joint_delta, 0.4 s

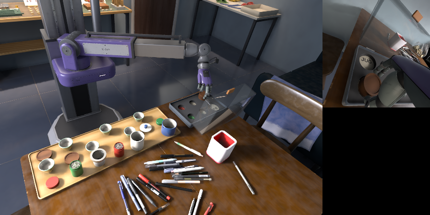R joints -50 96 251 -35 -85 73, 626 528 54, -1 0 -100, 92 -40 0, 59, tips 15 10 122, 24 84 123, 7 84 123, -8 29 68, -18 31 60. Torso joints 429. Base. Camera 1216 -217 682, -61 47 -64, 54 84 10

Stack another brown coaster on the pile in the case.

R512527491502481479501t499500500i500501500m500501500r499502509l500501509 B500500500
